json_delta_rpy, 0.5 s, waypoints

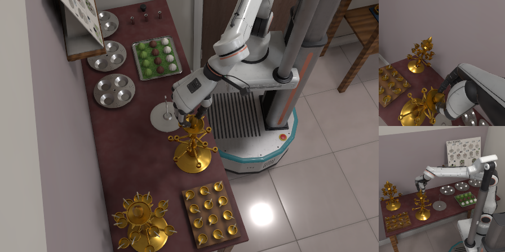R 364 493 309, 0 1 -100, 92 40 0, 12, tips 15 41 176, 26 86 178, 10 63 99, -14 59 87, -31 57 79. Base. Camera 413 1077 1358, -3 -47 -88, -100 7 0

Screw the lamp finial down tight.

{"arm": {"position": {"x": -0.9, "y": 0.4, "z": 0.3}, "grip": 0.14, "thumb": {"thumb_x": 2.7, "thumb_y": -4.6, "thumb_z": 0.1}, "index": {"index_x": -1.3, "index_y": 5.8, "index_z": 0.3}, "middle": {"middle_x": 0.0, "middle_y": -0.1, "middle_z": -0.4}, "ring": {"ring_x": -0.1, "ring_y": 0.0, "ring_z": -0.3}, "little": {"little_x": 0.5, "little_y": 0.5, "little_z": -0.5}}}
